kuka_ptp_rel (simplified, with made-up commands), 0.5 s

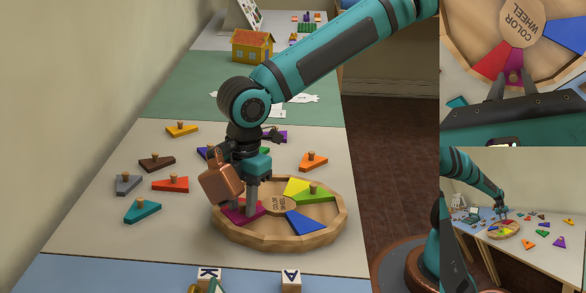R joints -45 5 112 0 63 -29, 493 427 48, 0 0 -100, -96 28 0, 34. Camera 117 1372 632, 38 -83 -41, -91 -41 0

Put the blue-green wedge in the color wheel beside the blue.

PTP_REL {A1 1.31, A2 0.63, A3 -5.19, A4 0.07, A5 4.68, A6 -1.35}
